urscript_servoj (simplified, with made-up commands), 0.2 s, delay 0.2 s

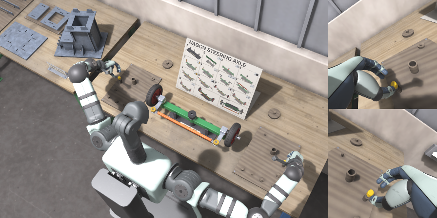R joints 143 92 46 89 60 -8 -72, 463 -498 84, 4 32 -95, 98 -19 -3, 28, tips 12 19 104, 20 59 105, 5 60 105, -9 34 55. L joints 148 38 -42 93 -36 -18 -20, 464 496 86, 3 -32 -95, -98 -19 3, 28, tips 13 -19 104, 20 -60 105, 5 -59 105, -8 -34 56. Torso joints 706. Base. Camera -306 -552 1743, 37 36 -86, 55 -83 -11
right: servoj([2.4903, 1.5995, 0.7986, 1.5490, 1.0470, -0.1446, -1.2593])
right: rq_move(166)
right: set_thumb([0.012, 0.019, 0.104])
right: set_index([0.020, 0.059, 0.105])
right: set_middle([0.005, 0.060, 0.105])
right: set_ring([-0.009, 0.034, 0.055])
left: servoj([2.5804, 0.6712, -0.7416, 1.6192, -0.6299, -0.3124, -0.3427])
left: rq_move(167)
left: set_thumb([0.013, -0.019, 0.104])
left: set_index([0.020, -0.060, 0.105])
left: set_middle([0.005, -0.059, 0.105])
left: set_ring([-0.008, -0.034, 0.056])
set_torso([0.706])
set_base([0.000, 0.000, 0.0000])

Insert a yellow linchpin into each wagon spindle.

right: servoj([2.4873, 1.6161, 0.7967, 1.5538, 1.0250, -0.1204, -1.3020])
right: set_middle([0.005, 0.060, 0.106])
right: set_ring([-0.009, 0.034, 0.056])
left: servoj([2.5700, 0.6770, -0.7476, 1.6185, -0.6362, -0.2823, -0.3808])
set_base([0.000, 0.000, -0.0004])
